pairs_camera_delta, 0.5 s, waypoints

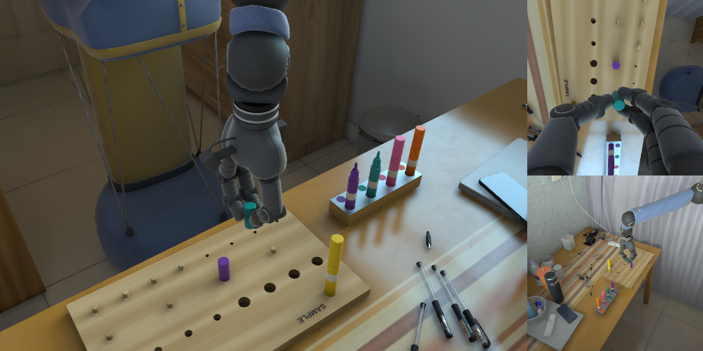R -18 56 783, -4 75 67, -57 -56 60, 4, tips 0 -14 175, 15 13 177, -15 13 177. Base. Camera 686, 0 -77 -64

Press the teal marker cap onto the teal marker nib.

position x=+97 y=-67 z=+33 rotation rx=+0.2 ry=+0.1 rz=-0.1 grip=-4 thumb thumb_x=+0 thumb_y=+19 thumb_z=-9 index index_x=+0 index_y=-16 index_z=-7 middle middle_x=+0 middle_y=-16 middle_z=-7 | base forward=+0 left=+0 turn_left=+0.0
